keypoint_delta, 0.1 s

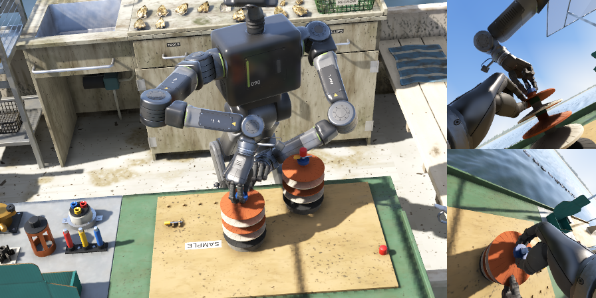R -44 1333 1383, 0 100 -1, -53 0 -85, 26, tips 8 24 123, 23 62 125, 5 68 125, -10 42 56, -22 42 51. L -27 1366 1447, -23 21 -95, 5 98 20, 0, tips 15 -39 124, 17 -52 125, 7 -45 63, -10 -43 56, -22 -42 51. Base. Camera 1538, -5 64 77, 100 8 0

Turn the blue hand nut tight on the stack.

R501499501499501483500501523t513533488i498486494m500479492r500500500l501499501 L499501500500502501500502501t504469485i508534478m500500500r500500500l500500500 B500500500
